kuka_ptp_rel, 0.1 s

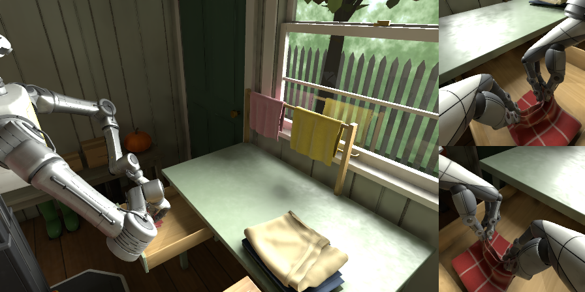R joints 32 46 -76 113 36 -53 71, 437 -92 748, -45 24 -86, 88 29 -38, 0, tips 17 44 134, 26 55 136, 7 54 137, -11 51 131. L joints 59 36 -113 106 9 -37 121, 444 -9 750, -35 -31 -88, -92 31 25, 0, tips 18 -45 135, 26 -54 136, 9 -55 137, -12 -51 132. Torso joints 798. Base. Camera 193 -1049 1598, 48 74 -46, 83 -55 -2

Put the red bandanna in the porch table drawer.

R: PTP_REL {A1 1.05, A2 -0.32, A3 -0.18, A4 -1.27, A5 3.29, A6 0.19, A7 -1.14}
L: PTP_REL {A1 0.99, A2 -0.50, A3 -0.71, A4 -1.13, A5 2.84, A6 2.07, A7 -0.65}
